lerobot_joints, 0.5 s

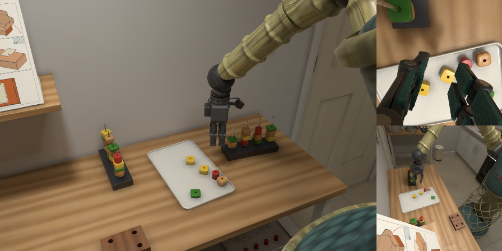R joints 135 17 7 95 -26 -42 135, 793 -308 138, 0 0 -100, -84 54 0, 38. Torso joints 681. Base. Camera 30 260 814, 72 -42 -55, -50 -86 1
{"j1.pos": 134.6, "j2.pos": 16.6, "j3.pos": 7.1, "j4.pos": 95.5, "j5.pos": -25.9, "j6.pos": -41.9, "j7.pos": 135.2, "grip.pos": 34, "t1.pos": 681.0, "forward.pos": 0.0, "left.pos": 0.0, "turn_left.pos": 0.0}

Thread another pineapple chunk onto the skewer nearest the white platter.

{"j1.pos": 129.5, "j2.pos": 11.3, "j3.pos": 7.1, "j4.pos": 96.7, "j5.pos": -22.3, "j6.pos": -34.7, "j7.pos": 145.2, "grip.pos": 34, "t1.pos": 681.1, "forward.pos": 0.1, "left.pos": 0.0, "turn_left.pos": 0.0}
